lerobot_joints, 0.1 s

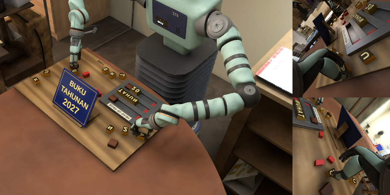R joints 82 95 -98 132 55 -35 60, 429 -269 839, 0 0 -100, 87 50 0, 42, tips 13 12 105, 17 67 106, 4 67 105. L joints 54 65 -56 99 108 -54 -21, 502 200 779, 0 0 -100, -35 94 0, 27, tips 13 -19 104, 18 -58 105, 4 -59 105. Torso joints 193. Base. Camera 1137 648 1771, -58 -41 -71, -64 76 9
{"right_j1.pos": 82.3, "right_j2.pos": 95.0, "right_j3.pos": -97.9, "right_j4.pos": 131.8, "right_j5.pos": 54.6, "right_j6.pos": -34.5, "right_j7.pos": 60.3, "right_grip.pos": 52, "right_thumb_x.pos": 13.1, "right_thumb_y.pos": 12.0, "right_thumb_z.pos": 104.6, "right_index_x.pos": 17.5, "right_index_y.pos": 66.7, "right_index_z.pos": 105.5, "right_middle_x.pos": 3.8, "right_middle_y.pos": 67.0, "right_middle_z.pos": 105.3, "left_j1.pos": 53.9, "left_j2.pos": 64.8, "left_j3.pos": -56.4, "left_j4.pos": 98.9, "left_j5.pos": 108.0, "left_j6.pos": -54.2, "left_j7.pos": -21.4, "left_grip.pos": 34, "left_thumb_x.pos": 12.8, "left_thumb_y.pos": -18.6, "left_thumb_z.pos": 104.4, "left_index_x.pos": 17.6, "left_index_y.pos": -58.0, "left_index_z.pos": 105.1, "left_middle_x.pos": 3.8, "left_middle_y.pos": -58.8, "left_middle_z.pos": 104.8, "t1.pos": 192.9, "forward.pos": 0.0, "left.pos": 0.0, "turn_left.pos": 0.0}

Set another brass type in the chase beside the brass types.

{"right_j1.pos": 82.3, "right_j2.pos": 95.0, "right_j3.pos": -97.9, "right_j4.pos": 131.9, "right_j5.pos": 54.5, "right_j6.pos": -34.5, "right_j7.pos": 60.3, "right_grip.pos": 53, "right_thumb_x.pos": 13.2, "right_thumb_y.pos": 11.7, "right_thumb_z.pos": 104.6, "right_index_x.pos": 17.5, "right_index_y.pos": 66.9, "right_index_z.pos": 105.5, "right_middle_x.pos": 3.8, "right_middle_y.pos": 66.6, "right_middle_z.pos": 105.3, "left_j1.pos": 54.4, "left_j2.pos": 65.5, "left_j3.pos": -56.2, "left_j4.pos": 99.6, "left_j5.pos": 108.5, "left_j6.pos": -54.7, "left_j7.pos": -20.6, "left_grip.pos": 14, "left_thumb_x.pos": 13.8, "left_thumb_y.pos": -33.6, "left_thumb_z.pos": 101.4, "left_index_x.pos": 17.6, "left_index_y.pos": -49.0, "left_index_z.pos": 103.1, "left_middle_x.pos": 3.8, "left_middle_y.pos": -54.8, "left_middle_z.pos": 103.8, "t1.pos": 192.9, "forward.pos": 0.0, "left.pos": 0.0, "turn_left.pos": 0.0}
